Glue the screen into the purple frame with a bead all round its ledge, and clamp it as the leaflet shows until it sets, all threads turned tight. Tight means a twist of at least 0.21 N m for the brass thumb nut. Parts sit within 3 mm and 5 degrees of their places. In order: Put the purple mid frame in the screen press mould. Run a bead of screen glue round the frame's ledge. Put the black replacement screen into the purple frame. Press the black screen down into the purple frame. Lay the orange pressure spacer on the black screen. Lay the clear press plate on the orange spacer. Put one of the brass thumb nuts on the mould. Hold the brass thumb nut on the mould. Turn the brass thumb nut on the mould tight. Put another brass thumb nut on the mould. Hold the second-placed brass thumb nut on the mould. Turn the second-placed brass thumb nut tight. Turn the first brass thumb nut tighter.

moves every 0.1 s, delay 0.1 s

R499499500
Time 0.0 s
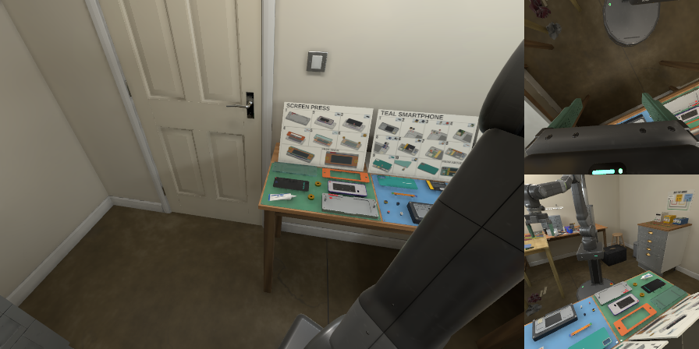C539 R636602317500600500419500559110e554514287

B504502500
B513507500
B526514500
B538520500
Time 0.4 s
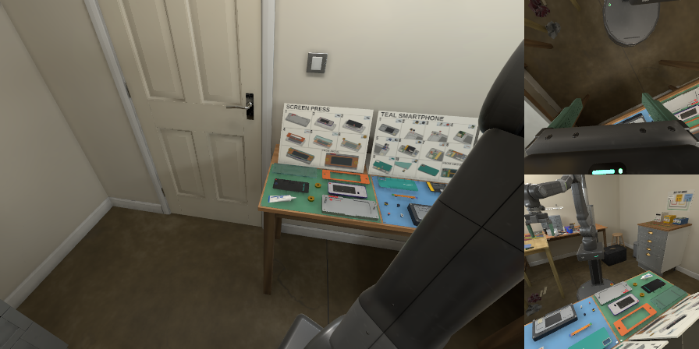C539 R636601318500600500419500559110e554514288

B546524501
B550526501
B551527500
B548525500
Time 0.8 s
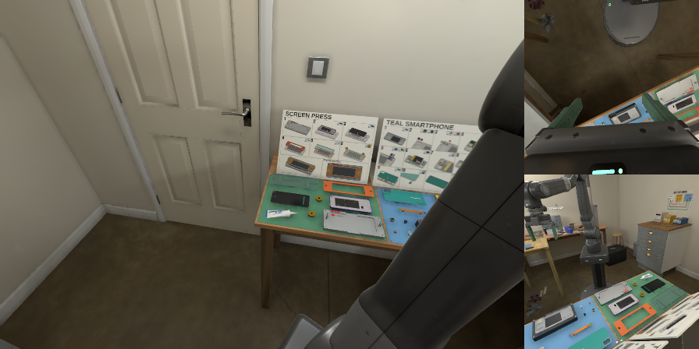C539 R636602317500600500419500559110e554514287

B541522501
B531517501
B520511500
R499499497
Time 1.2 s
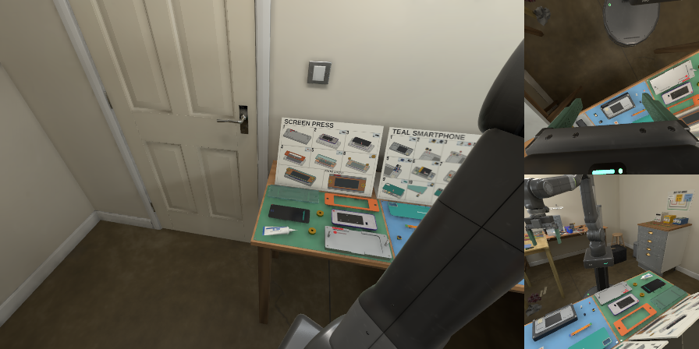C539 R636602317500600500419500559110e554514285

hold
hold
hold
hold
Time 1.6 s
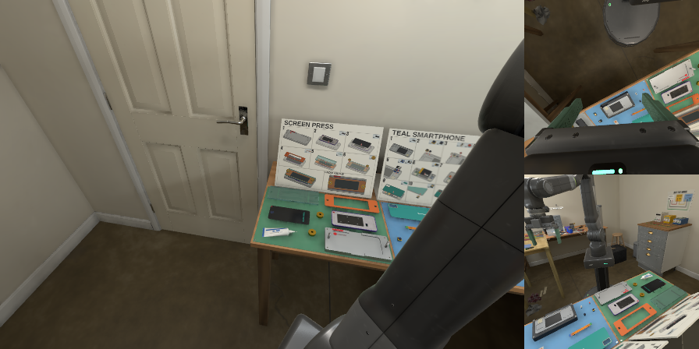C539 R636602317500600500419500559110e554514287

hold
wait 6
R498499500
hold
hold
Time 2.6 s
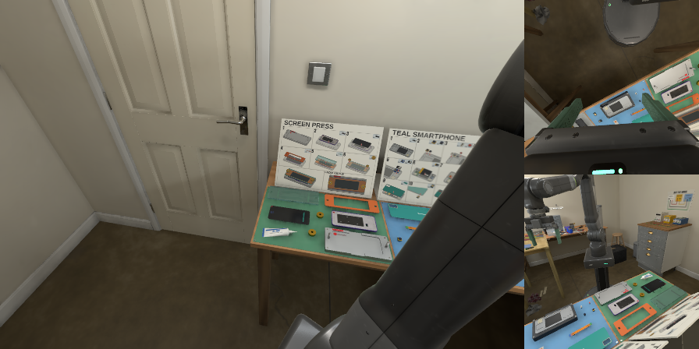C539 R636602317500600500419500559110e554514287

hold
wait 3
R497502503500497500471
R494506508500494500500
R489513517500488500500
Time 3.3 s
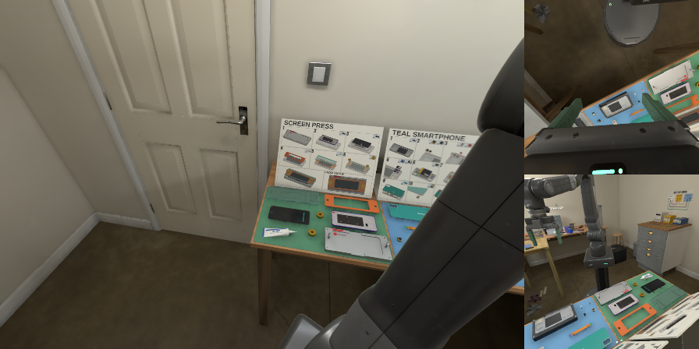C539 R636603318500600500418500557110e554514287

R484519525500483500500
R481523532500478500500
R478526536500475500500
R477528537500474500500
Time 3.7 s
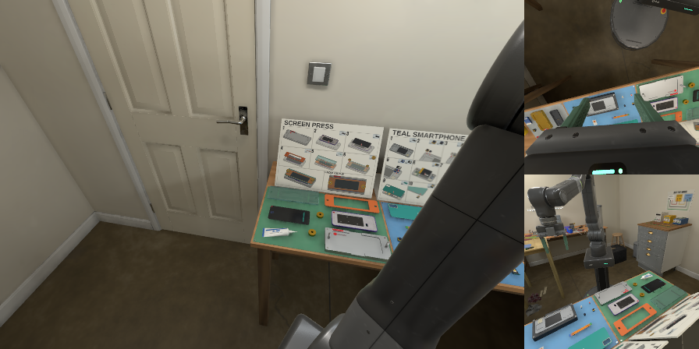C539 R627613332500600499404500526081e554515292

R477528537501474500500
R477528537501474500500
R478528538501474500500
R478528537500474500500
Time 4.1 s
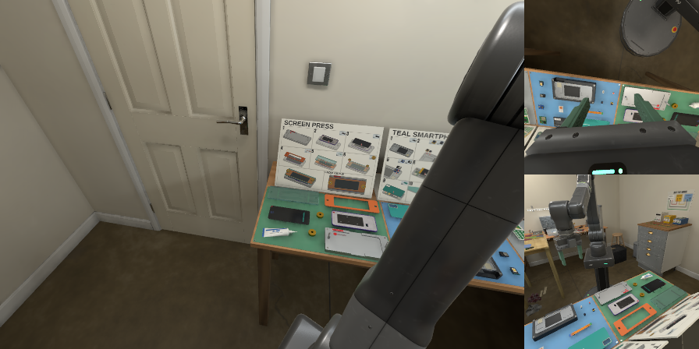C539 R618626349500600499401500486081e556518301

R477528537500474500500
R477528537501474500500
R478528537501474500500
R478527537501474500500
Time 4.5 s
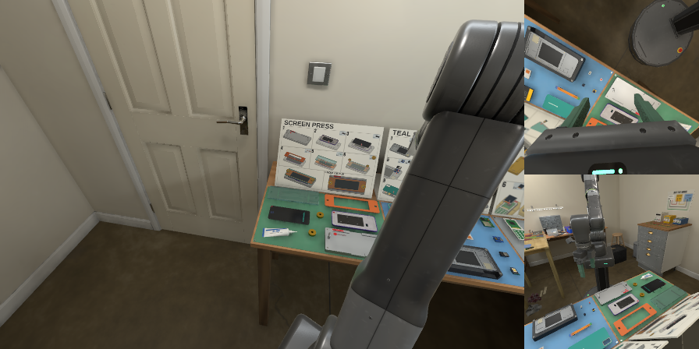C539 R608639366500600499414500449081e557522314

R478527537501474500500
R477528537501474500500
R477528537500474500500
R478527537500474500500
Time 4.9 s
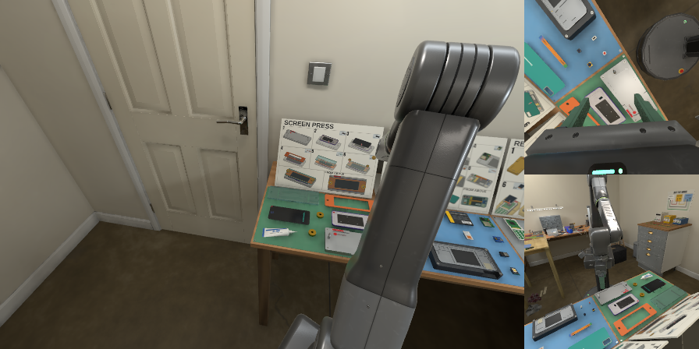C539 R599650380501600499437500422081e557527325

R479527536501475501500
R480524532501478501500
R483520527501481500500
R489514518501486500500
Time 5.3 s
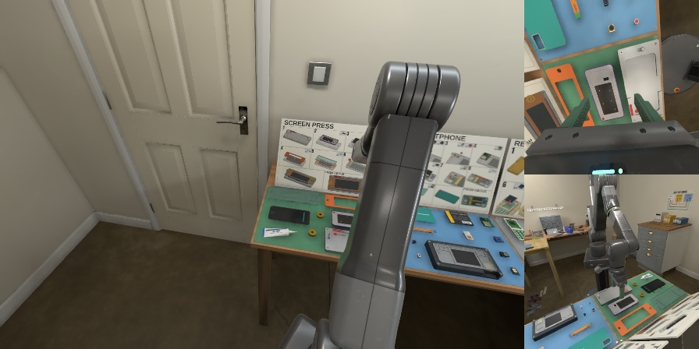C539 R589662397500600499473499404081e555538341

R494508510501492500500
R497503504
R499500501500499500500
R500499499
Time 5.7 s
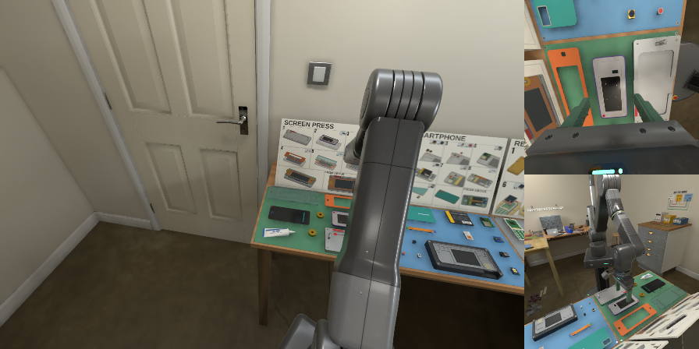C539 R588665400500600500480500402081e554540344

hold
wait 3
R501499498
hold
hold
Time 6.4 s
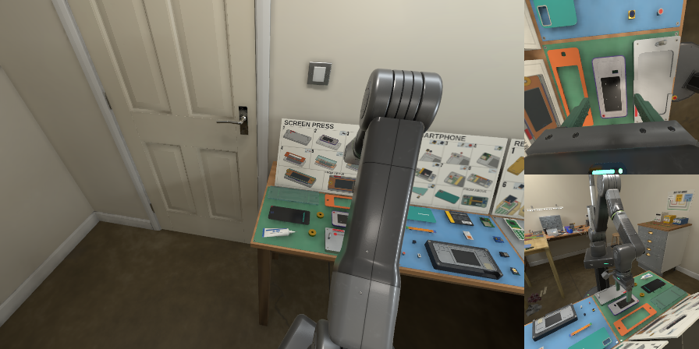C539 R588665400500600500480500402081e554540344

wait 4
R499504499
R498511500
R497519501
R497524501
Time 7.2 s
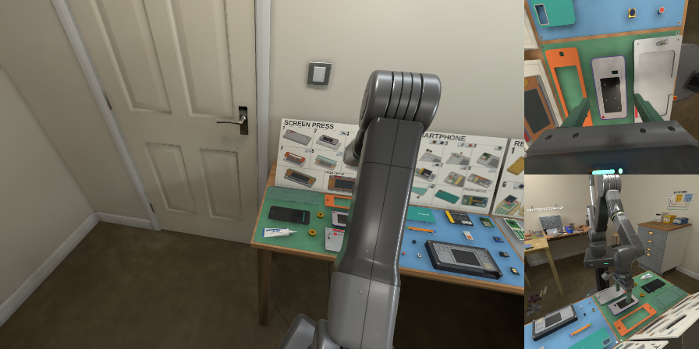C539 R587668400500600499480500402081e554543347

R498524500
R499520499
R499515499501500500500
R500511499
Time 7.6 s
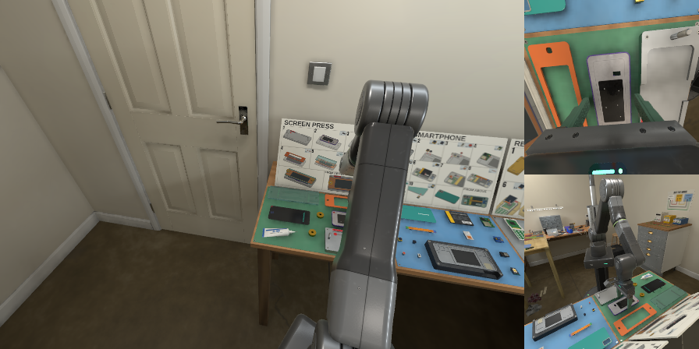C539 R587677400500600499480499402081e555547350

R500506499
hold
hold
R500499498500500500483
hold
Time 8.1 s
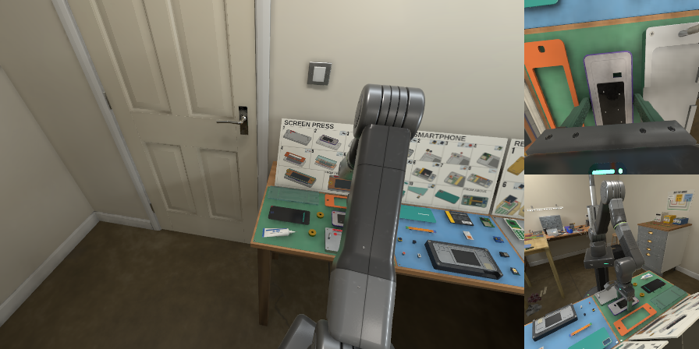C539 R586681400500600500480500402081e556549352

R500499499
hold
hold
hold
hold
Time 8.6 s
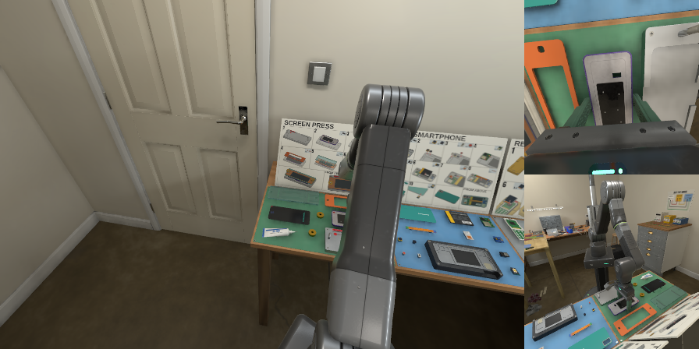C539 R586681400500600500480500402075e556549352

hold
R500494499
R500488499
R500479498
R499473496
R498476487
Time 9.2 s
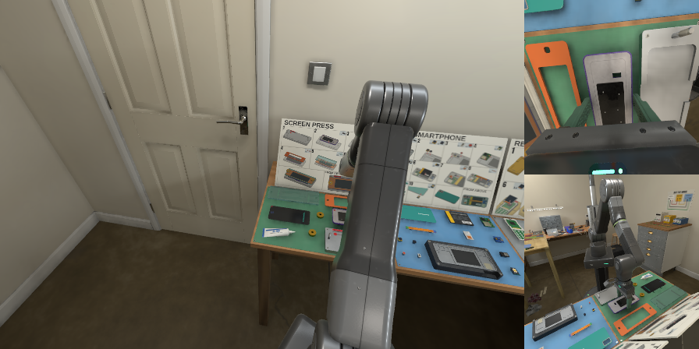C539 R586674400500600500480500402075e554544348

R496483476
R493491465
R492497458
R492500460
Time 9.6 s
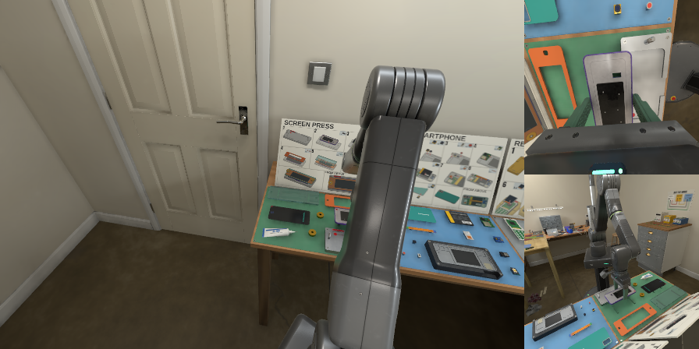C539 R584668388500600500480500402075e553536339

R493500467
R495500477
R497500486
R499499493
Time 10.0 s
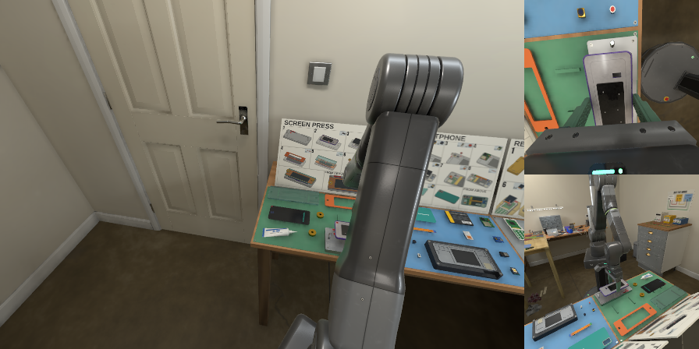C539 R582669376500600500480500402075e552532335

hold
R500499499
hold
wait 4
R500502499
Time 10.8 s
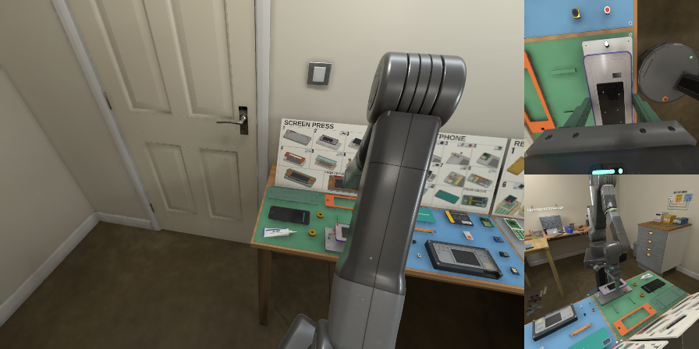C539 R582669375500600500480500402075e552532335

R500505498499500500500
R500510498497500500500
R500514498496500499500
R500514498496500499500
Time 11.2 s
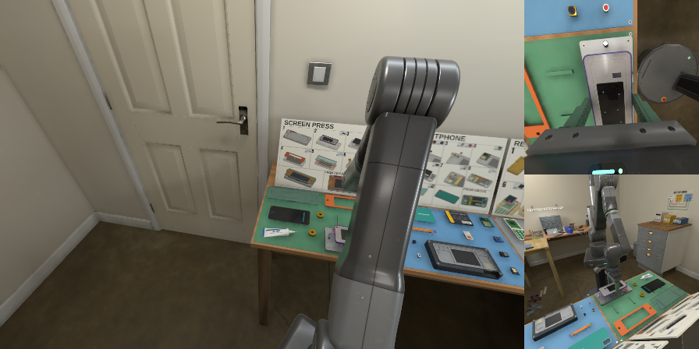C539 R582674375501600496480496402075e553536339

R500511498
R500508499499500500500
R500505499
R499503499
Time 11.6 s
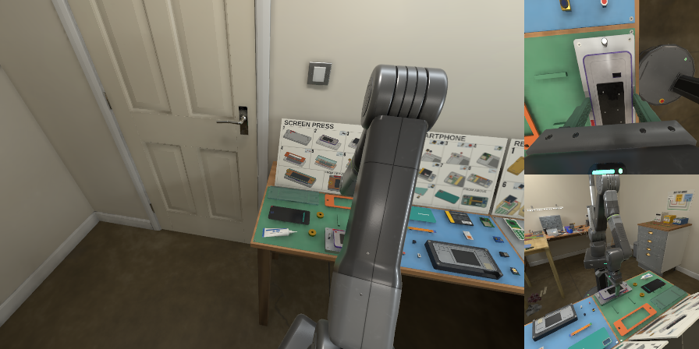C539 R582678374501600493480494402075e554539342

R498501499
R498500500501500501500
R499501500501500502500
R500501501501500502500
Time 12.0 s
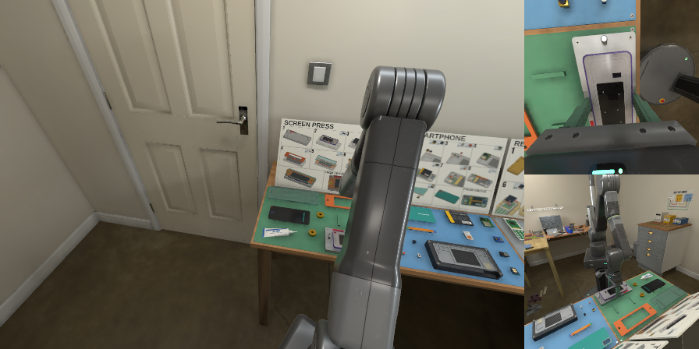C539 R581679375500600494480494402075e554539343

R500500501
R500500500502500500500
R500500500504500500500
R500501499504500500500
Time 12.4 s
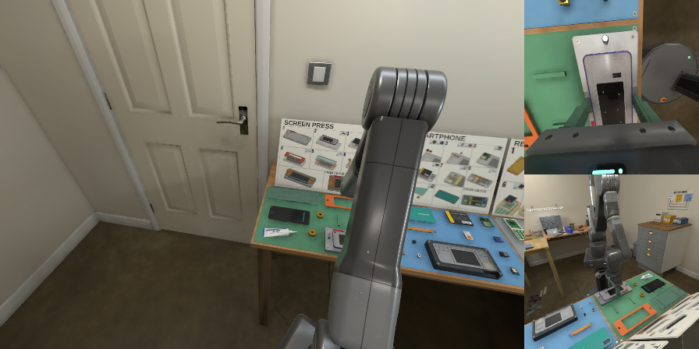C539 R581679375499600497480497402075e554539342

R500501499503500500500
hold
hold
R500500499500500500510
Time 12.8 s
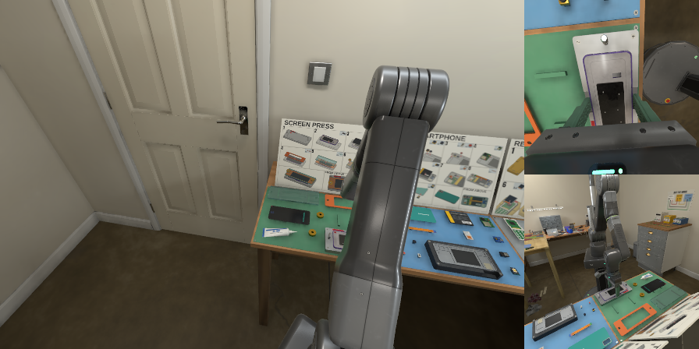C539 R582679375500600500480500402075e554539342

R500500499500500500506
hold
hold
hold
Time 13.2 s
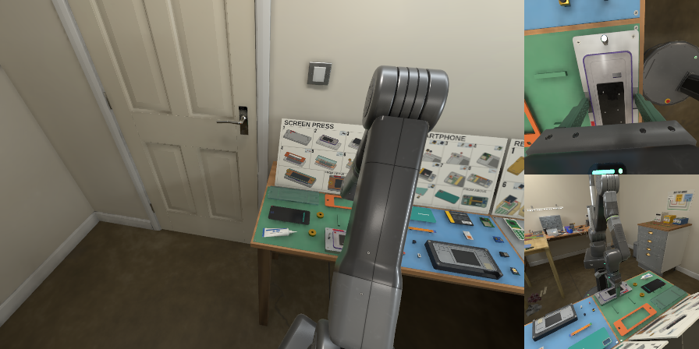C539 R582680375500600500480500402081e554539342

hold
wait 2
R500494499
R499487499
R498477499
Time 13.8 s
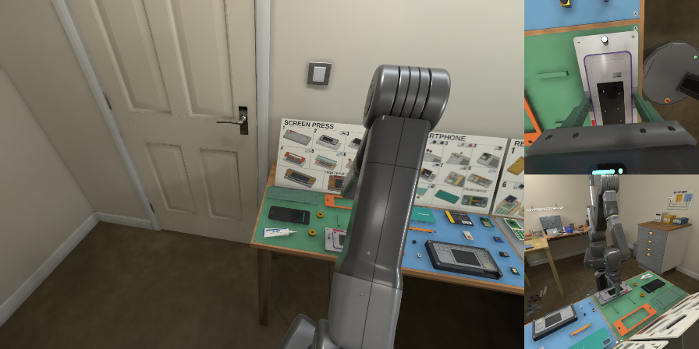C539 R581677375500600500480500402081e554537340

R495470500500499499463
R485474502499499495500
R473484504498499491500
R462494506498498488500
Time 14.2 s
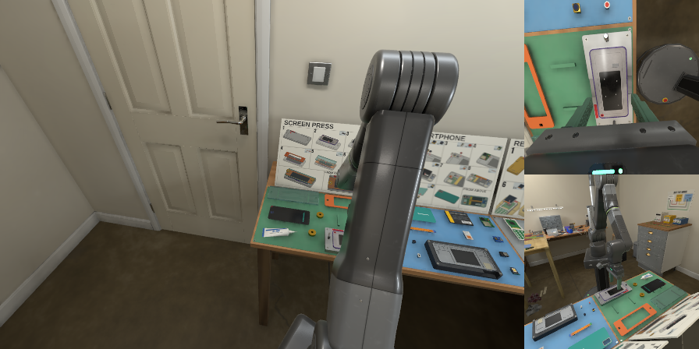C539 R575667376507600498481500402049e545531334

R455499507498498486500
R452501507498498485500
R452502507498498485500
R452502507498498486500
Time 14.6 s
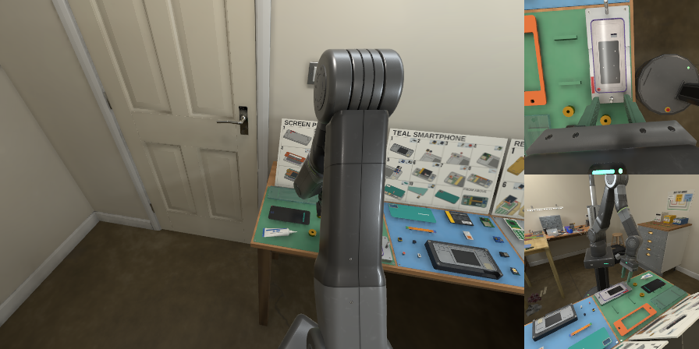C539 R555667380529595496485500401044e527532337

R452501507498498486500
R452500507498498485500
R452501508498498485500
R453501508498498485500
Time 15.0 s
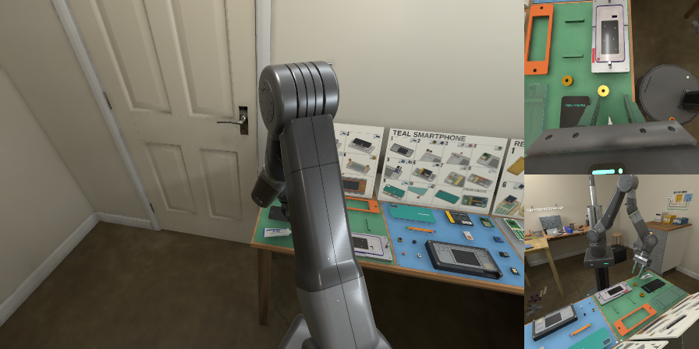C539 R533667383551586494488500401044e507539340

R454500507498499486500
R458500506499499487500
R464500505499498489500
R475500504499499493500
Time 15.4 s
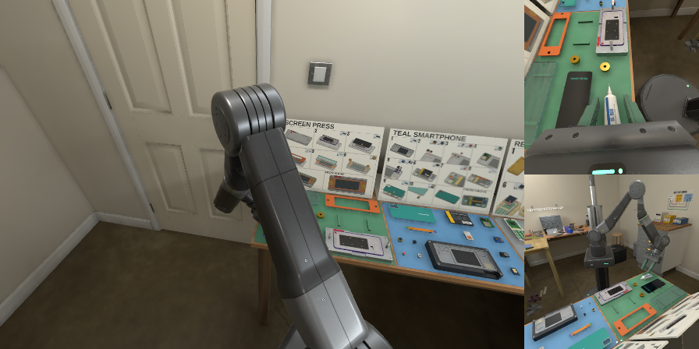C539 R515668386567574494491500400044e490548342

R486500502499500496500
R495500501500500498500
R499500500
hold
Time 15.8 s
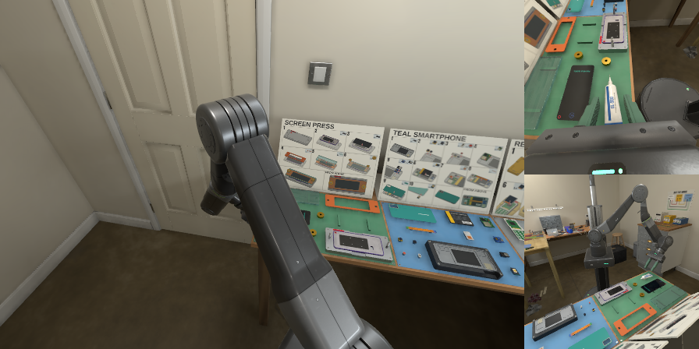C539 R511668387570571494491500400044e487551342

hold
hold
hold
R501500500
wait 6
R504503499
R507507499500499500500
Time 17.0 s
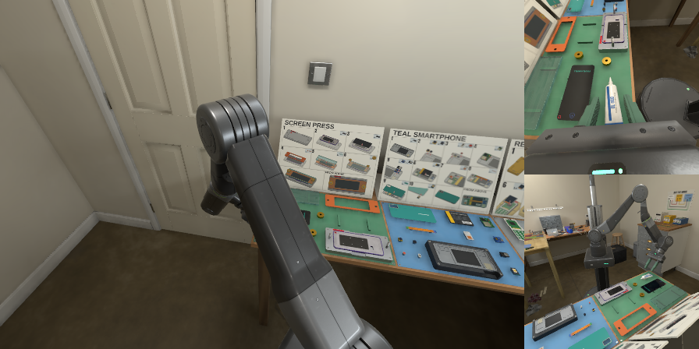C539 R511668387570571494491500400044e487551343

R511513499
R513517499
R511518499
R507517499
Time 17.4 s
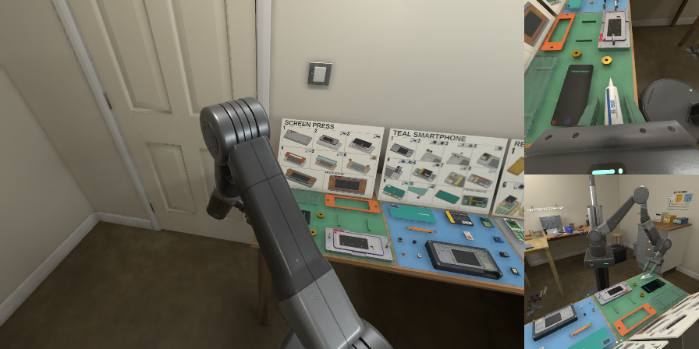C539 R515673387570571494491500400044e487554346

R504514499500500500500
R503510499
R501505499
hold
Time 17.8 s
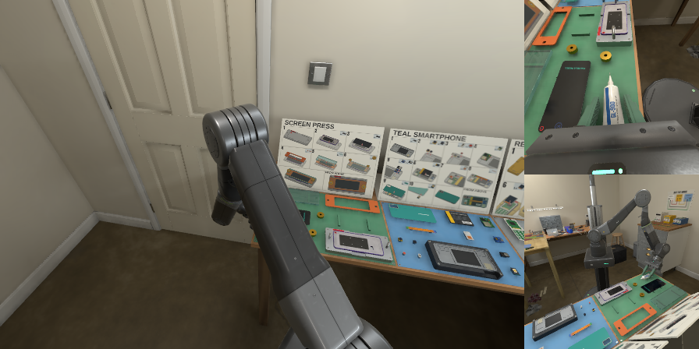C539 R517680387571571494491500400044e487558349

hold
R501499499500500500497
R501499500500500500496
hold
R500500499
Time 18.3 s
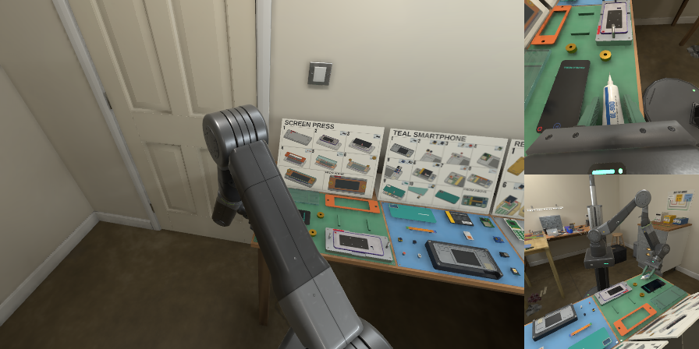C539 R517680387570571494491500400044e487558349

R500500499500500500497
hold
R501499499500500500497
hold
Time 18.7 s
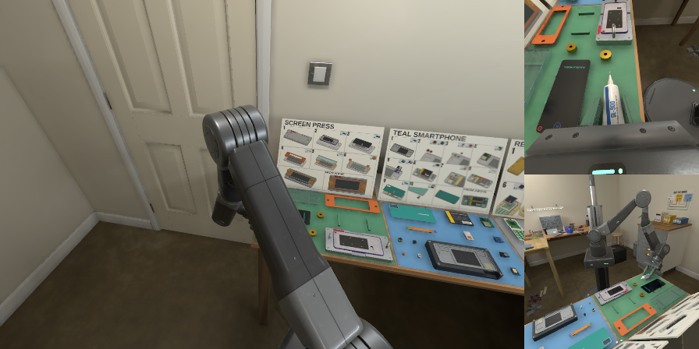C539 R517680387571571494491500400034e487558349

R500499499500500500497
hold
hold
R501500500
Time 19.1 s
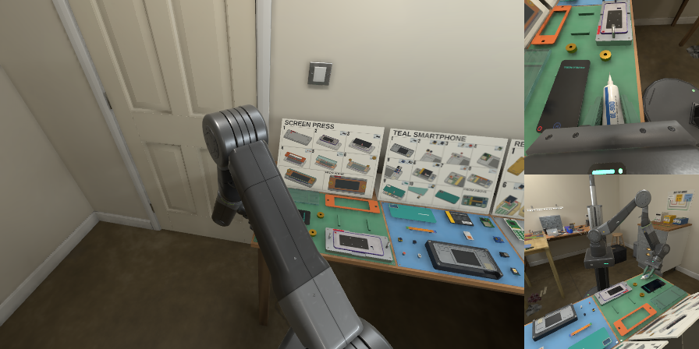C539 R517680387571571494491500400033e487558349

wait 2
R500494499
R501487499
R505477501501503502500
R511470503501509505500
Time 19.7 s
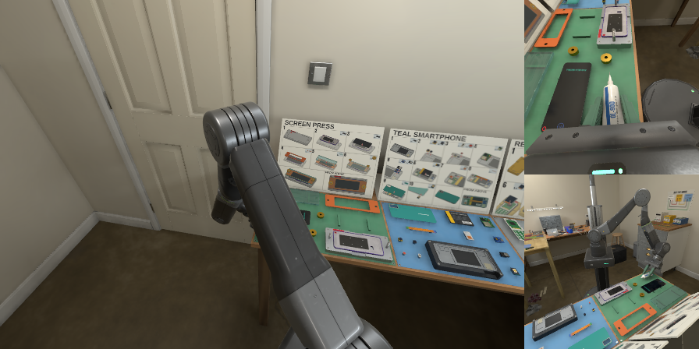C539 R518675388570571493490500401033e489554347

R523474507502519511500
R534483511504528515500
R542488512507532517500
R545490512509533516500
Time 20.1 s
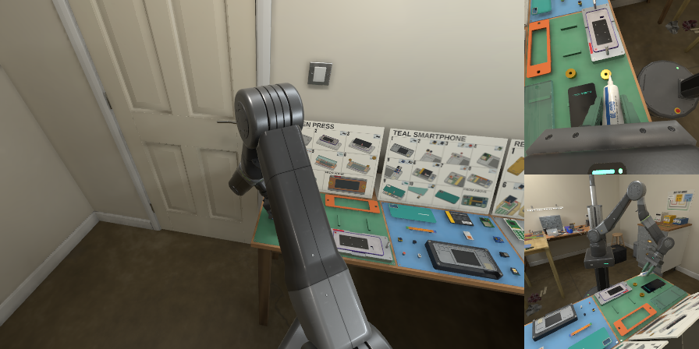C539 R531666392547585476454500411033e508546348

R546490509511532515500
R547490507513532513500
R548490505515532511500
R549491503516531510500
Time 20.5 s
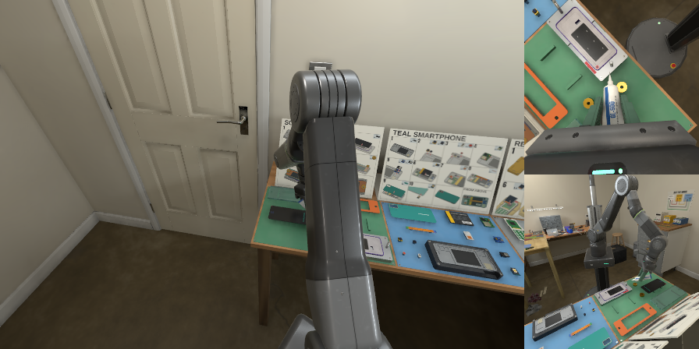C539 R552663396515596478417500445033e530539346

R549491499516531508500
R550491497517532505500
R549491495518532503500
R546493493518531501500
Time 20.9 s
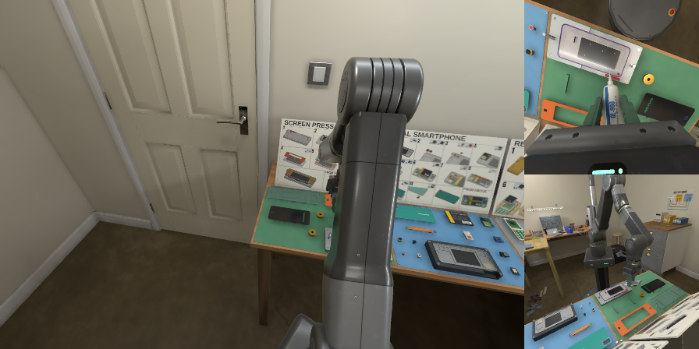C539 R573659395500600500400500490033e545533337

R537502492515525500500
R526510494510517499500
R513513497505509499500
R504512498502503499500
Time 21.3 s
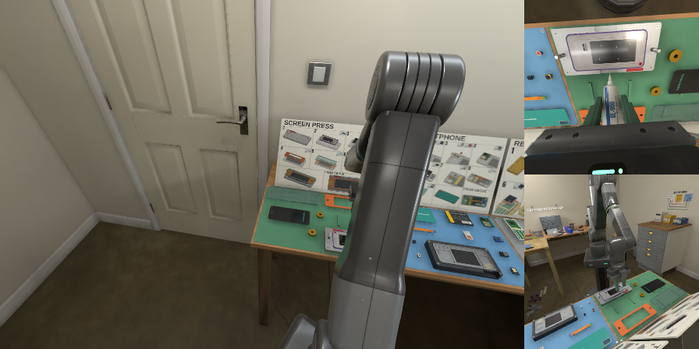C539 R585662393503599516402500519033e552532335

R500507498
hold
hold
hold
hold
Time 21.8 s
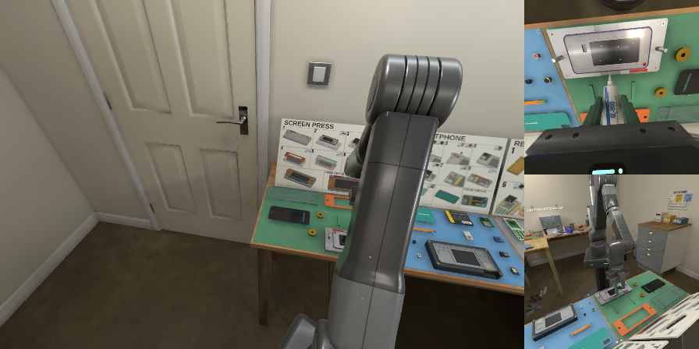C539 R586664393503599517402500519033e552533336

hold
R499499499
hold
R499499499
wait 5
R500504498
R499509498
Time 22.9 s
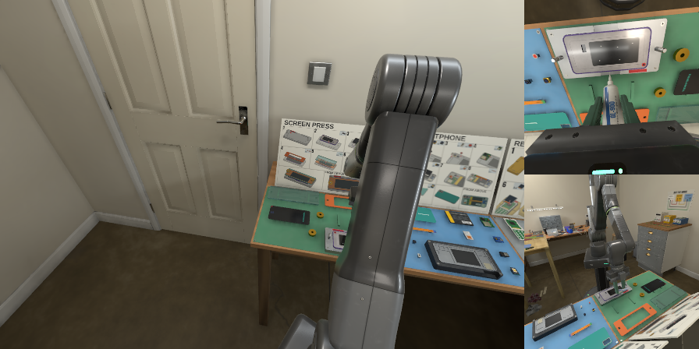C539 R585664393503599517402500519033e552534336

R499508498
R501504498
R507501497
R514500496
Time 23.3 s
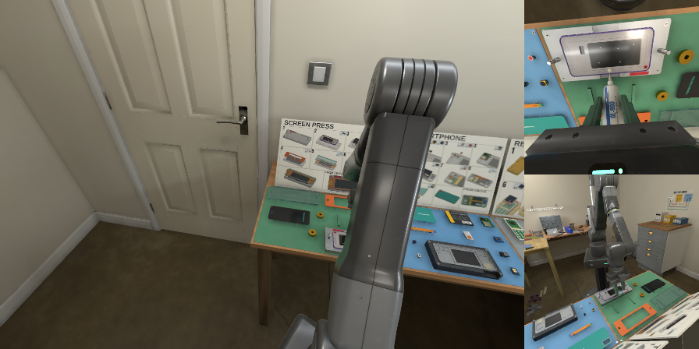C539 R586668393503599517402500519033e553535338

R517499496
R517499496
R516499496
R516499496
